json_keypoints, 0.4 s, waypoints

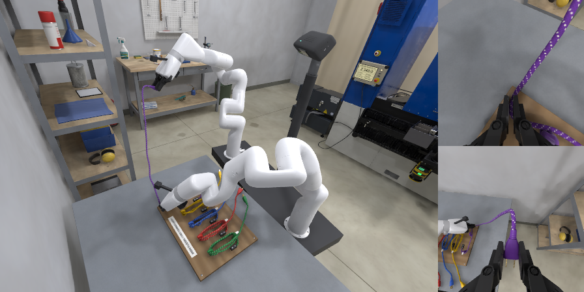R 551 -340 498, 66 20 -72, 29 -96 0, 23. L 647 21 50, 43 -45 -79, -72 -69 0, 6. Camera 770 698 858, -41 -72 -56, -89 45 8
{"right": {"points": [472.1, -363.7, 585.0, 544.8, -318.9, 498.0, 557.5, -360.3, 498.0]}, "left": {"points": [595.5, 74.5, 144.0, 637.2, 11.7, 49.7, 656.0, 29.7, 49.6]}}

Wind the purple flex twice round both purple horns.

{"right": {"points": [466.0, -358.8, 584.2, 542.1, -324.2, 497.4, 548.1, -343.3, 497.4]}, "left": {"points": [551.3, 100.9, 156.7, 596.0, 41.1, 62.2, 610.3, 55.1, 62.3]}}
